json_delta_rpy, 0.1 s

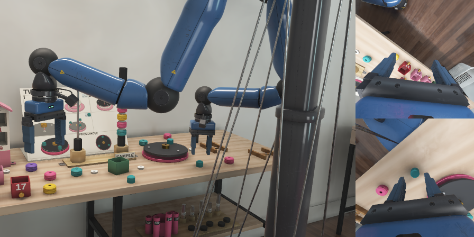R 286 -180 823, 0 0 -100, 80 60 0, 50. L 449 454 959, 0 0 -100, 0 100 0, 94. Base. Camera -376 1167 1273, 49 -85 -21, -86 -51 6

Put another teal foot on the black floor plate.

{"right": {"position": {"x": -0.4, "y": -0.2, "z": -1.1}}}
